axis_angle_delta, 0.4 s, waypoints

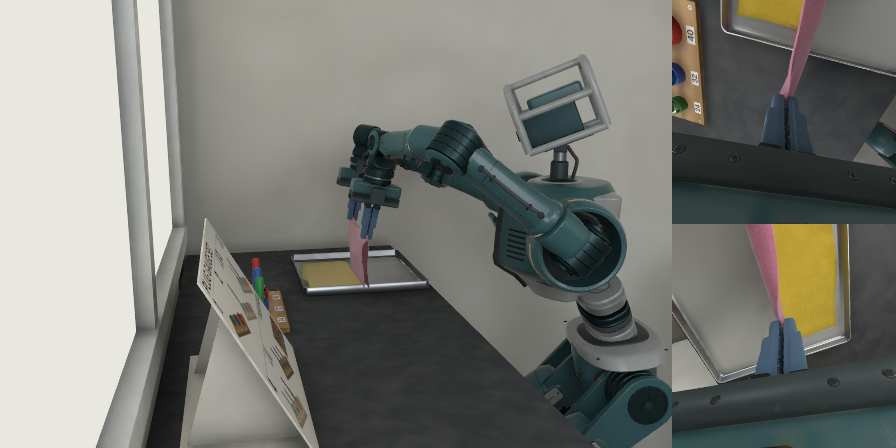R 486 -262 1008, 20 8 -98, 96 17 21, 3. L 453 -39 1008, 20 1 -98, -97 -16 -20, 2. Base. Camera 475 1543 1357, 3 -98 -20, -100 -3 -1

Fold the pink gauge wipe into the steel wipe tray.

right position: 0.8 -8.3 -1.5; rotation: 0.01 -1.00 0.05 3.3; gripper: 0.5
left position: 0.6 -8.3 -1.5; rotation: 0.07 -0.98 0.16 3.4; gripper: 0.0
base: 0.0 0.0 0.0
